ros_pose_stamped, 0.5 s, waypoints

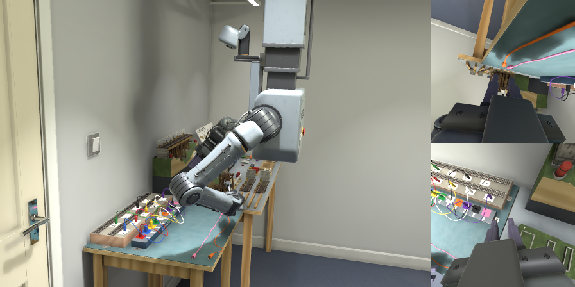R 473 -329 197, 56 32 -77, 51 -86 0, 22. L 219 -127 60, 27 -81 -53, 95 31 0, 22. Base. Camera -160 1652 735, 24 -95 -20, -97 -25 3
right_pose: {position: {x: 0.4733, y: -0.3295, z: 0.1969}, orientation: {x: -0.906, y: -0.249, z: -0.331, w: 0.088}}
right_gripper: {position: 0.0224}
left_pose: {position: {x: 0.2189, y: -0.1269, z: 0.0603}, orientation: {x: 0.511, y: 0.708, z: -0.286, w: 0.394}}
left_gripper: {position: 0.0224}
base: {forward: 0.0000, left: 0.0000, turn_left: 0.000}

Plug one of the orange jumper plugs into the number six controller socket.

right_pose: {position: {x: 0.4732, y: -0.3294, z: 0.1968}, orientation: {x: -0.906, y: -0.249, z: -0.331, w: 0.089}}
left_pose: {position: {x: 0.2344, y: -0.1706, z: 0.0388}, orientation: {x: 0.505, y: 0.714, z: -0.278, w: 0.396}}
base: {forward: -0.0001, left: 0.0002, turn_left: 0.000}
